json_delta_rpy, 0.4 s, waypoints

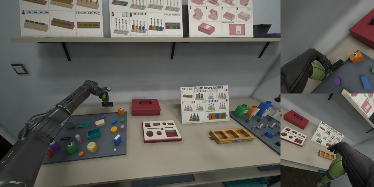R 332 -335 465, -1 0 -100, 100 0 -1, 96, tips 15 -12 123, 21 106 124, 4 106 125, -13 107 122, -28 104 102. L 673 396 162, 0 0 -100, -99 -11 0, 0, tips 15 -38 124, 24 -54 125, 6 -53 125, -10 -43 56, -22 -42 51. Base. Head 10 30. Camera 112 16 606, 85 15 -51, 17 -99 0

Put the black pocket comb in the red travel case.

{"right": {"position": {"x": 0.8, "y": -0.7, "z": -0.5}, "rotation": {"roll": 0.0, "pitch": 0.1, "yaw": 0.0}, "thumb": {"thumb_x": 0.0, "thumb_y": 0.1, "thumb_z": 0.0}, "index": {"index_x": 0.0, "index_y": -0.1, "index_z": 0.0}, "ring": {"ring_x": 0.0, "ring_y": -0.1, "ring_z": 0.0}}, "left": {"position": {"x": -32.9, "y": -149.1, "z": -24.9}, "rotation": {"roll": 2.4, "pitch": 0.4, "yaw": 3.0}, "thumb": {"thumb_x": 0.7, "thumb_y": -12.2, "thumb_z": -4.4}, "index": {"index_x": -1.2, "index_y": 5.0, "index_z": -1.9}, "middle": {"middle_x": -0.5, "middle_y": 6.3, "middle_z": -3.1}, "ring": {"ring_x": -0.1, "ring_y": -0.3, "ring_z": -0.2}, "little": {"little_x": 0.4, "little_y": 0.0, "little_z": 0.0}}, "base": {"forward": -0.1, "left": 0.0, "turn_left": 0.0}}
